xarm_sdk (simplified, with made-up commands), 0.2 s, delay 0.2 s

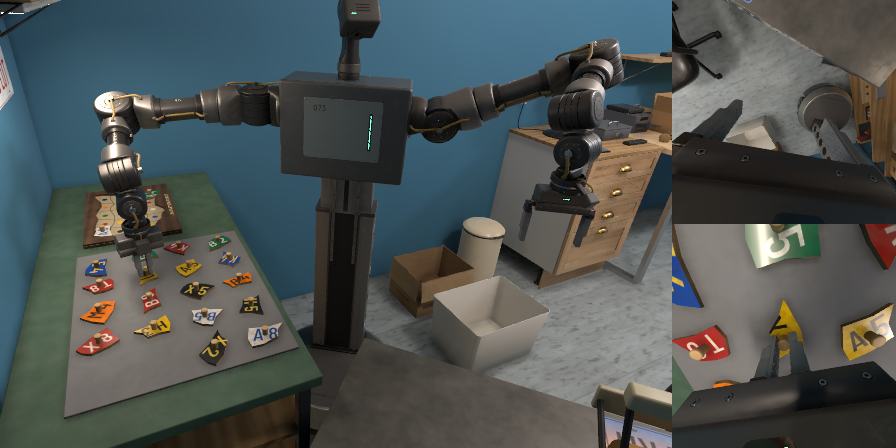R 383 -494 27, -1 0 -100, -71 70 1, 14. L 360 522 257, 0 0 -100, 0 -100 0, 110. Base. Camera 1286 155 718, -88 -12 -46, -16 99 4
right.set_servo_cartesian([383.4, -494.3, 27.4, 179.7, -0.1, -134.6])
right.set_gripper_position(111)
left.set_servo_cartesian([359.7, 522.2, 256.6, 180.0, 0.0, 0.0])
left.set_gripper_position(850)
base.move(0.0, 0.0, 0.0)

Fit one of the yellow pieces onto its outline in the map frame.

right.set_servo_cartesian([377.8, -497.3, 66.4, 179.7, 0.0, -131.6])
right.set_gripper_position(74)
left.set_servo_cartesian([359.7, 522.2, 256.7, 180.0, 0.0, 0.0])
